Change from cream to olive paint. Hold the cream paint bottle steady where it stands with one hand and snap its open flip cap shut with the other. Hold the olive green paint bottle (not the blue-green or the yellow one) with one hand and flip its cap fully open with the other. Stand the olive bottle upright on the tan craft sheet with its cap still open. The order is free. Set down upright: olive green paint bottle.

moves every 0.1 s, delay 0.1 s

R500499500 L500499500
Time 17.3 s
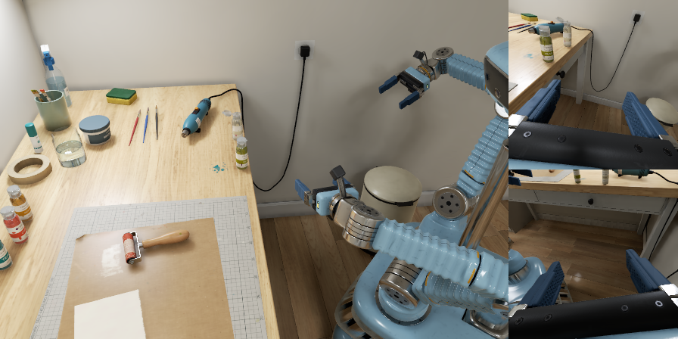C538 R622669572419543461452489587094e700647521 L546668455471525592595504529094e635666369

R500496500 L500496500
R500489500e500491500 L500489500e500491500
R500480499e500482500 L501480499e500482500
R500474499e500476500 L501474499e500476500
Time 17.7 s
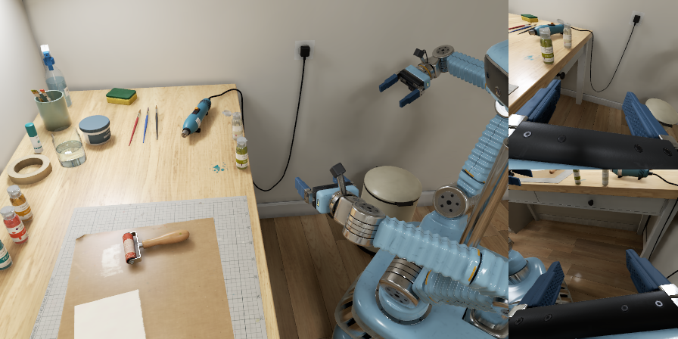C538 R622666572419543461452489587094e700646521 L546665455471525592595504529094e635665370

R501472500e500477500 L500472499e500476501
R501474500e500478500 L500474500e500477501
R500478500e500478500 L500478500e500478500
R500485499e500479500 L500485500e500481498
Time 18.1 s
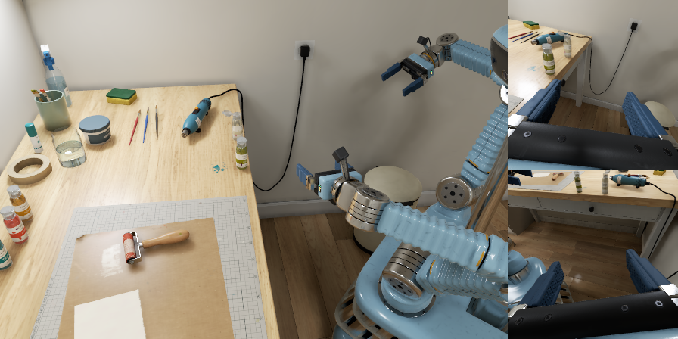C538 R622656572419543461452489587094e700636521 L546655455471525592596504529094e635655370

R500492500 L500492500
hold
hold
hold
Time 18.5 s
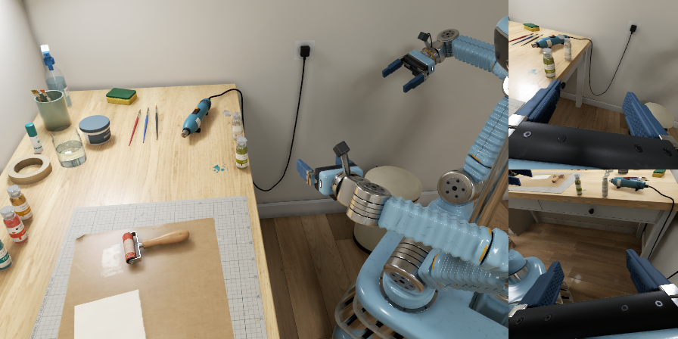C538 R622653572419543461452489587094e700631521 L546652455471525592595504529094e635650369

hold
R491500496500501500470 L493496505500501500460
R480501493 L484493512500502500460
R467503489499502500500 L472490520499502500460
R459504487499503500500 L464488526499503500460
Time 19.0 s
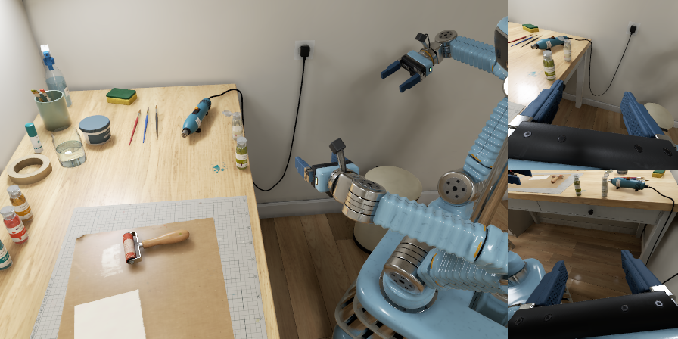C538 R619654570418543461453489587075e700631521 L543651457472525593596504528080e631648370

R453505484499503501500 L459487531499504499460
R450505483498503501500 L458489533500504499460
R450505483498504500500 L459492535500505500463
R450504483499504500500 L459495535499506500500
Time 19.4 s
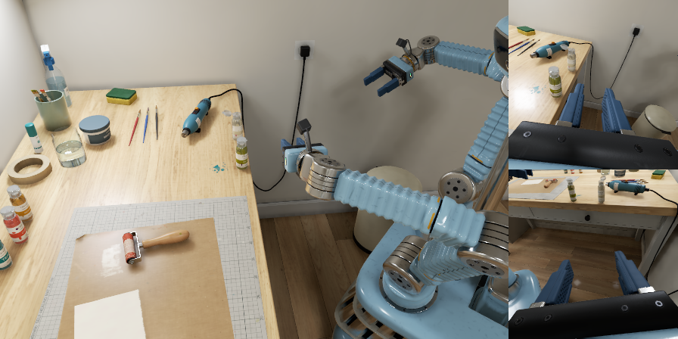C538 R600656564417542463456491589064e697631522 L527647469477527594597503523022e611638379

R450505483499504501500 L460497536499506500500
R449505483499504501500 L460499537499507500500
R449505482499504501500 L460500537499507500500
R450505483498504501500 L461500536499507499500
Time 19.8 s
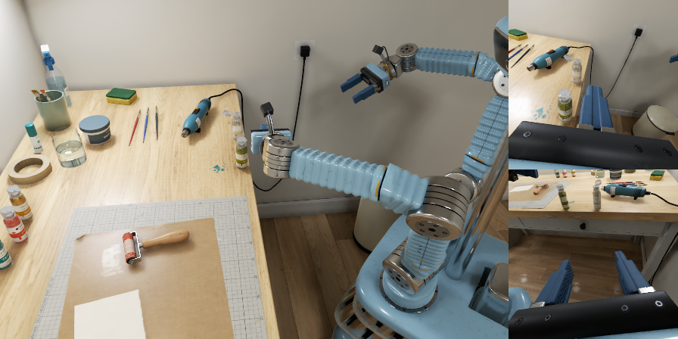C538 R577659556415541467461493592064e689630528 L508646486488529595599503512000e586632402

R450505482498504501500 L461499536499507499500
R450505483499504501500 L460500536499507500500
R449504482499504501500 L459500537500507500500
R449504483499504501500 L461501536500507499500
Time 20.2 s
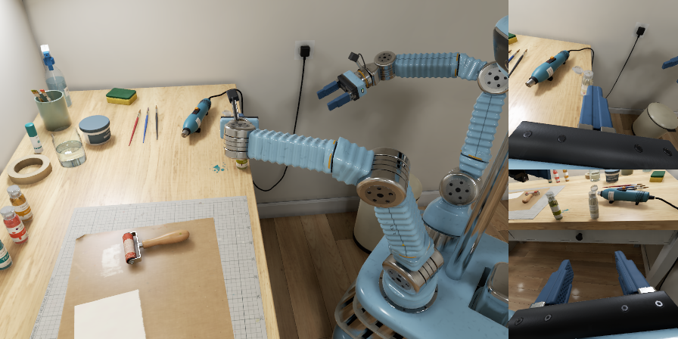C538 R556662549413540471466495594064e678630534 L491647501498532595600502501000e566637425

R451504483499503500500 L467507534499507499500
R452504484499503501500 L473512530499508499500
R452504484498504501500 L485516521500507499500
R451505484498504501500 L495518512500506499500
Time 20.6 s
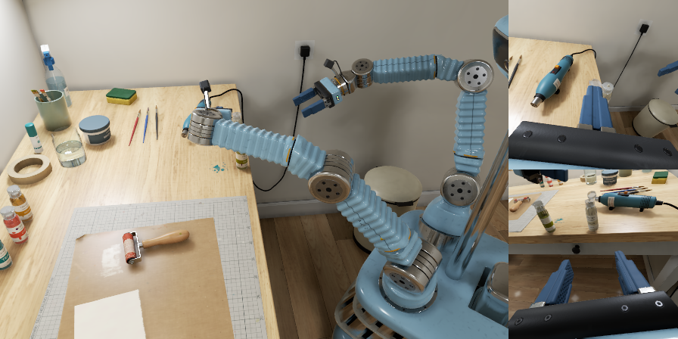C538 R536665542412539474470496595064e663633539 L478651514510534593599500490000e546656440

R450504482499504501500 L502511505
R450504484499504501500
R452504484499504501500
R455504486499504501500
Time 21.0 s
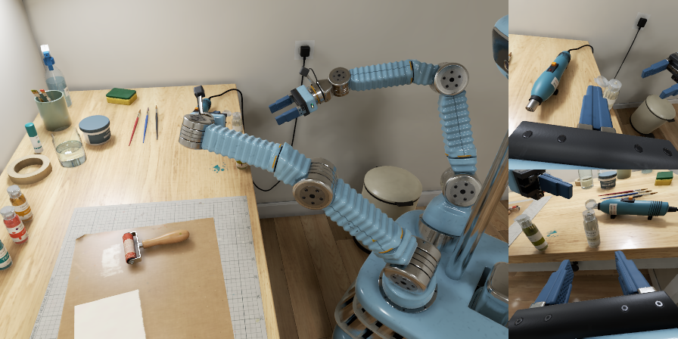C538 R515667535411539477475499597064e645636538 L478655516513534593599500486000e544658441

R463503488499503501500
R472501491499502501500
R485500495
R495499498
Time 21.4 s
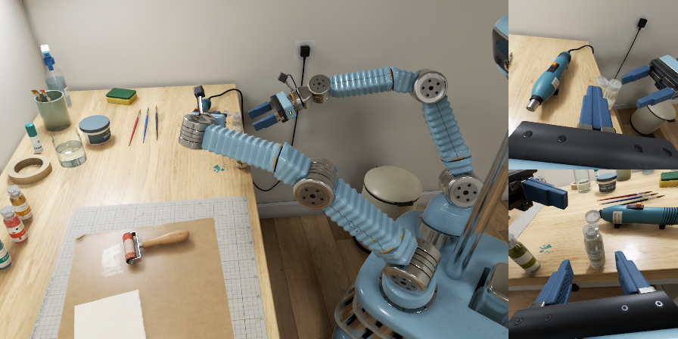C538 R501669530410538479478500597064e633640534 L478655516513534593599500486000e544658441

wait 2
R501498500
hold
R501497500
R502496501 L503497501
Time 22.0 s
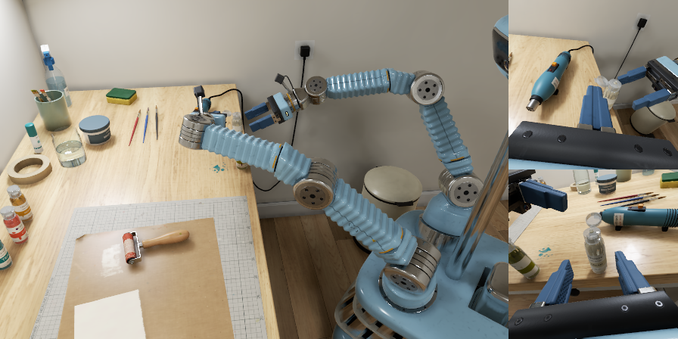C538 R500669530410538480478500598064e633640534 L478655516513534593599500486000e544658441

hold
hold
hold
R494502499
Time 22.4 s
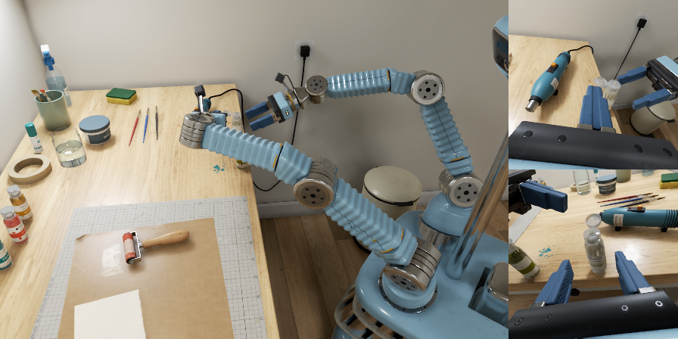C538 R501669530410538480478500598064e634640534 L478655516513534593599500486000e545657441

R486505498
R477510496
R473510496
R473511496
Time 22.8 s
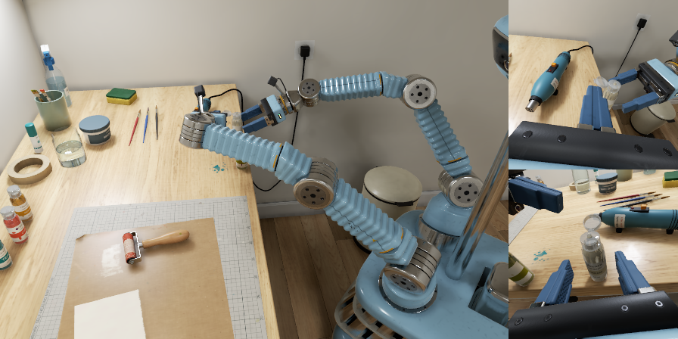C538 R492673529410538479478500598064e625644532 L478655516513534593599500486000e545657441

R476509496
R481507497
R486504497
R493501498
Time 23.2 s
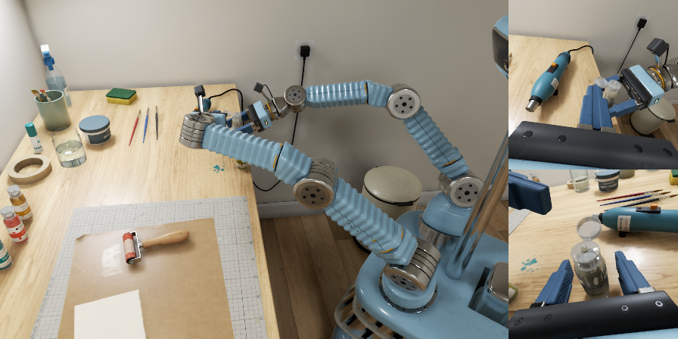C538 R483676527410538479478500598064e616650530 L478655516513534593599500486000e545657441

hold
hold
R501498500500500500460
R501498500500500500460
R501498500500500500460
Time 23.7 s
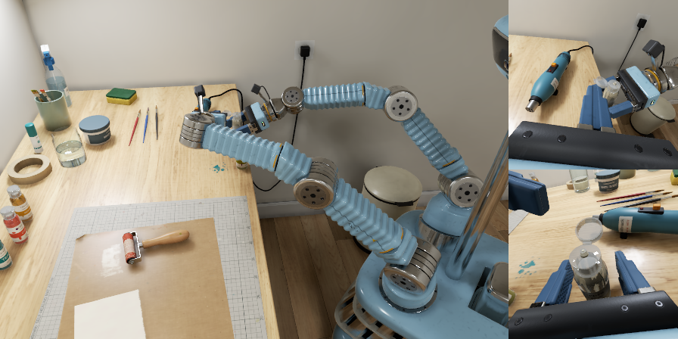C538 R483677527410538480478500598056e615651529 L478655516513534593599500486000e545657441

R502498500500500501460
R502498500500500501463
R501499500500500500500
R501499500
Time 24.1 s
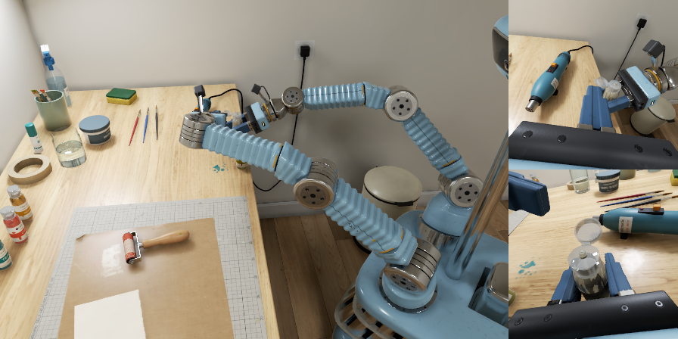C538 R483677527409537480478500598036e616651530 L478655516513534593599500486000e545657441

hold
hold
L502506505
L503513511
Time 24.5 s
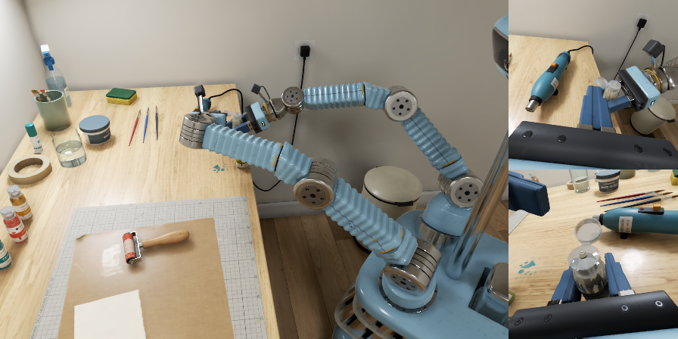C538 R483677527410538480478500598036e616651530 L478655516513534593599500486000e545657441

R501499501 L504519517
L504520518
L504517520
L504511520
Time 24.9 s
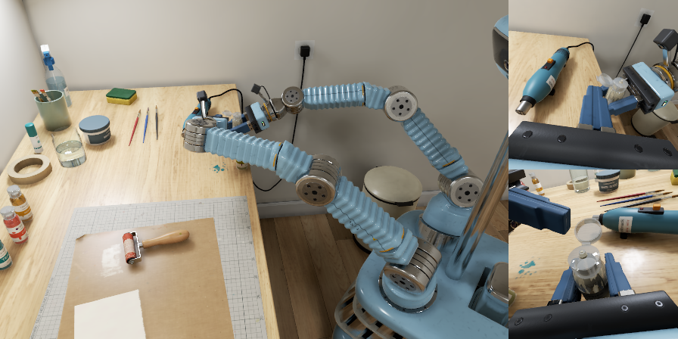C538 R483677527410538479478500598036e616651530 L479664523513534593599499486000e546656444

R501499500 L505505520
L505499517
L506488511
L505479504
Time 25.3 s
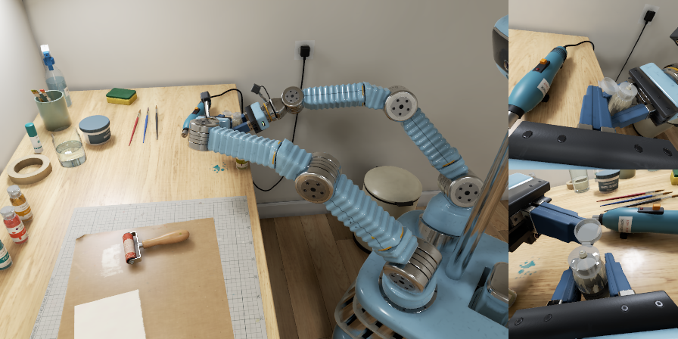C538 R483677527410538480478500598036e616651530 L480665531513534593599500486000e546657447

L506474501
L507475500
L511479500
L516484500
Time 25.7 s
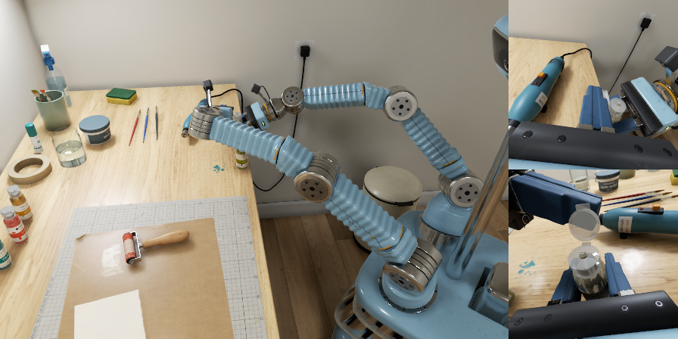C538 R483677527410538480478500598036e616651530 L482656531513534593599500486000e547657448

L520489500e519477496
L521494500
L518500500
L514506500
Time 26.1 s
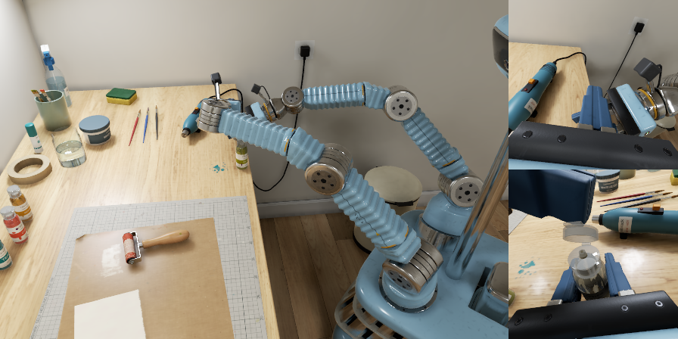C538 R483677527410538480478500598036e616651530 L489653531513534593599500486000e553650446

L508508500
L504507500
L501504500
L501501499
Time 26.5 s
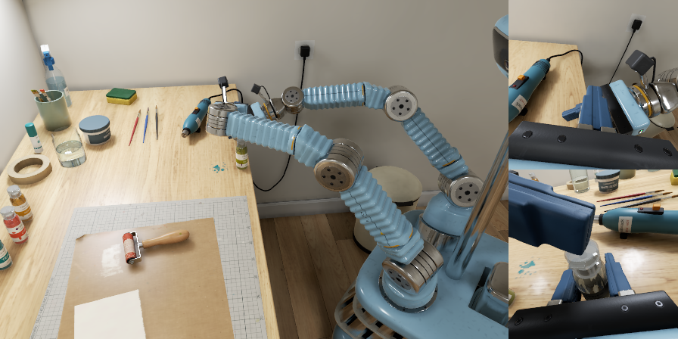C538 R483677527410538480478500598036e615651530 L492656531513534593599500486000e557646444

L500497496
L499492491
L498485486
L499481483
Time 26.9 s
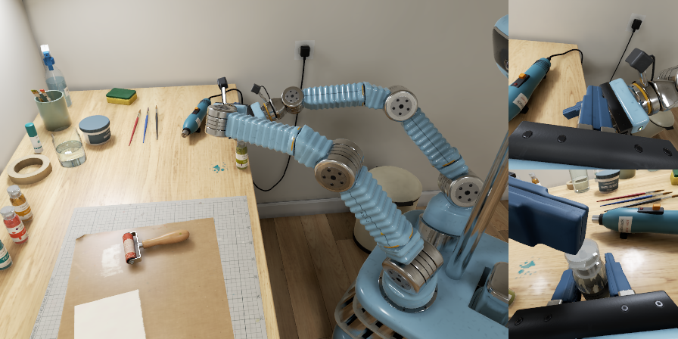C538 R483677527410538480478500598036e616651530 L491655529513534593599500486000e557645442

L499482485
L500487488
L500493494
L501496498
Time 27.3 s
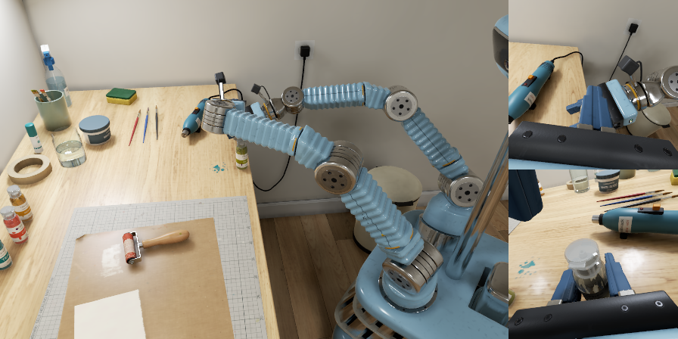C538 R483677527410538480478500598036e616651530 L491649523513534593599500486000e556645440

hold
hold
hold
R501499500500500500528
hold
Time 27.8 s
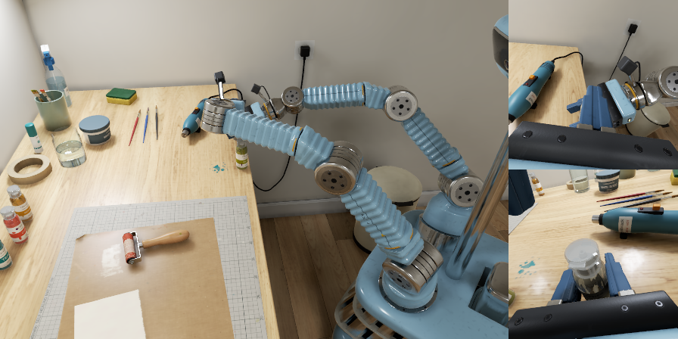C538 R483677527410538480478500598036e615651530 L491649523513534593599500486000e556645440

hold
hold
hold
hold
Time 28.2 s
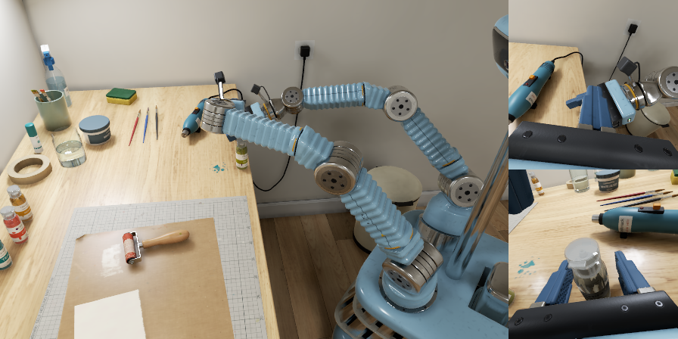C538 R483677527410538480478500598064e615651530 L491649523513534593599500486000e556645440

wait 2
R511495502 L505500492500502501540
R521490504 L509501481500504501540
R533484507 L515502468500507500540
R538482506 L519504459500509500540
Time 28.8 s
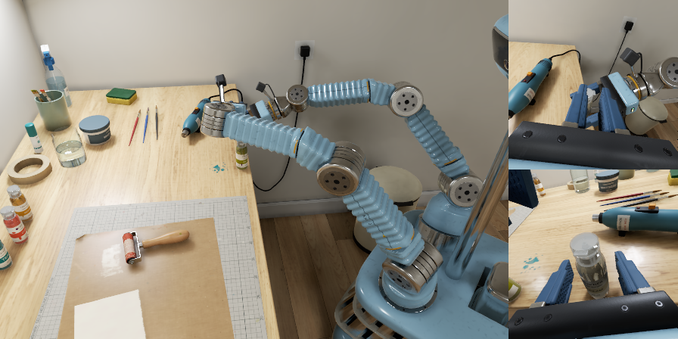C538 R490674528410538480478500598064e623646532 L494650516518534592598500481035e558643436

R537477494499500499500 L519508453500511500529
R532472478497500497460 L516512450500512500500
R525471464495501496460 L505521453500512500500
R520472456495501495460 L496529457499513500500
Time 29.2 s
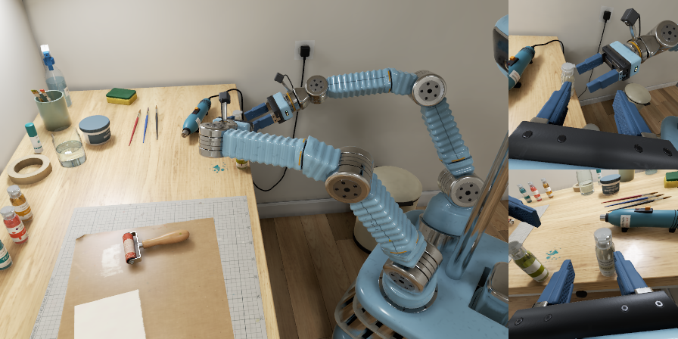C538 R503664522410539479479504598046e635636528 L499655497531533589594501467064e559641427

R517476451495501495460 L488534465499513500500
R517481448495501494469 L485534472500512499500
R518487448494501494500 L487527480500509499500
R518492451494501495500 L491518486500506500500
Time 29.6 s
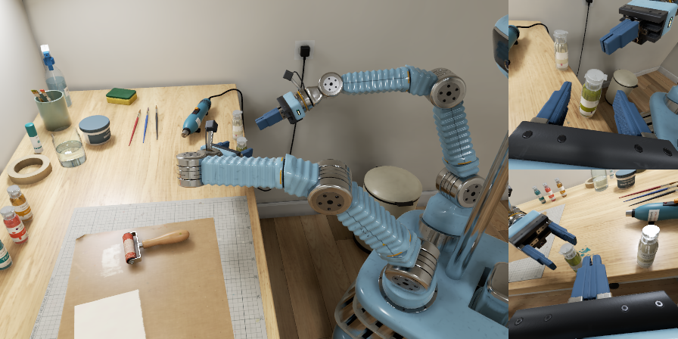C538 R510657501413545477481513597000e641631515 L494668485545533583588500452064e547652428

R515496462496501496500 L496509493
R510498473497500497500
R505498486 L501499500500501500500
R503499495
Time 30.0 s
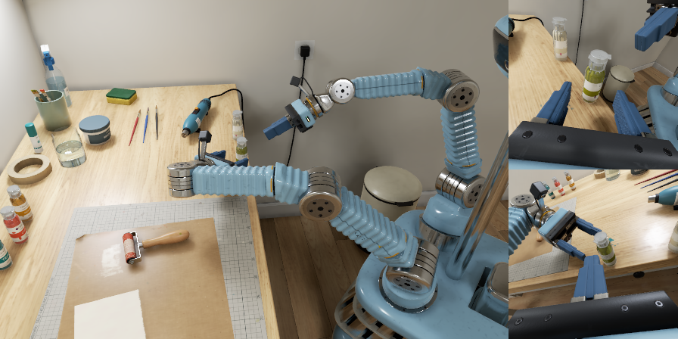C538 R514656489415547475482518597000e644629509 L492671483547533582587500450064e545655428

hold
hold
hold
L505501507
L509503514
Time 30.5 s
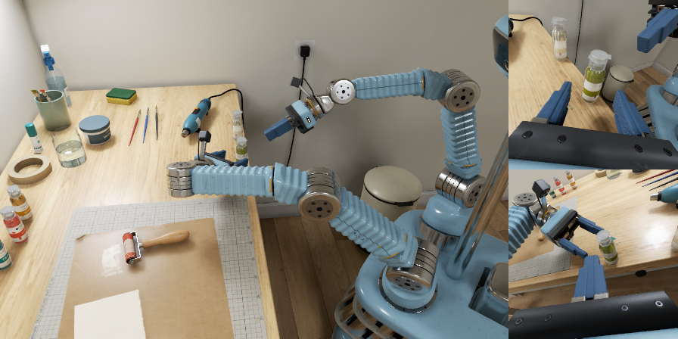C538 R514656489415547475482518597000e644629509 L493671484548533581586500450064e545654428

L514506521
L516507524
L516508524
L515507522
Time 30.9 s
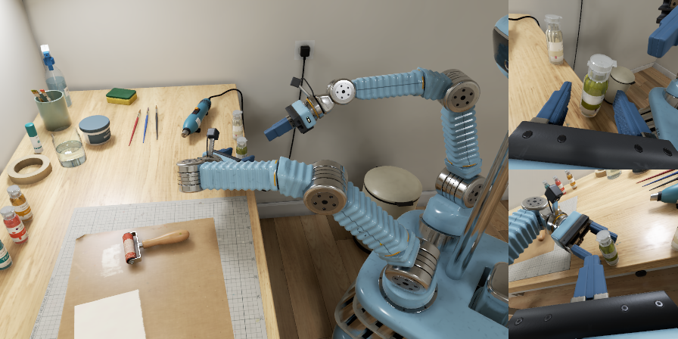C538 R514656489415547475482518597000e644629509 L498675493548533581586500450064e549650430

L512506517
L509504513
L505501507
hold
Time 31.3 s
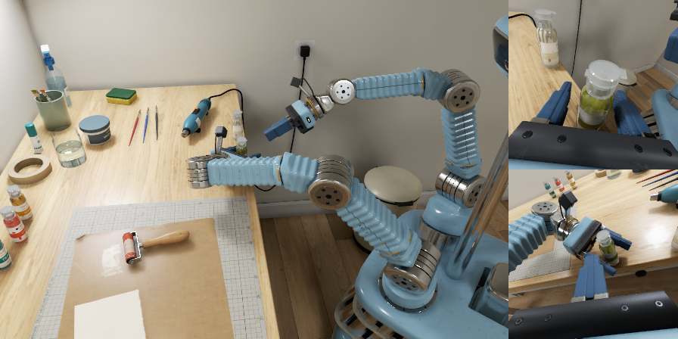C538 R514656489415547475482518597000e644629509 L502677499548533581586500450064e551648432

hold
L501498500500500500460
L501498500500500500460
L501498500500500500460
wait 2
L501499500500500501460
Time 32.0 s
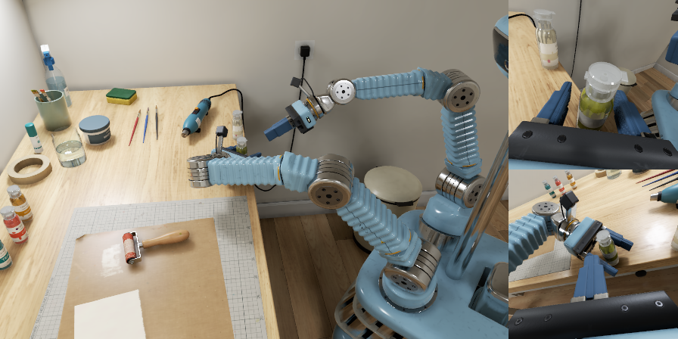C538 R514656489415547475482518597000e644629509 L502677499548533581586500450057e551648432

L501499500500500501460
L502499501500500500490
L501498501500500500490
L501499500500500500490
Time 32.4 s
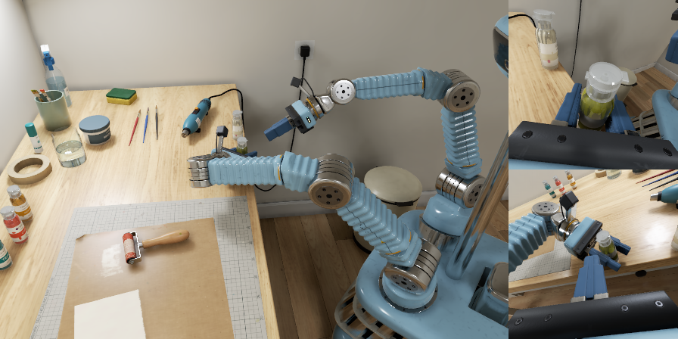C538 R514656489415547475482518597000e644629509 L501677499548533581586500449036e551648432

hold
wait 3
R495504498
R488510497
R482514495
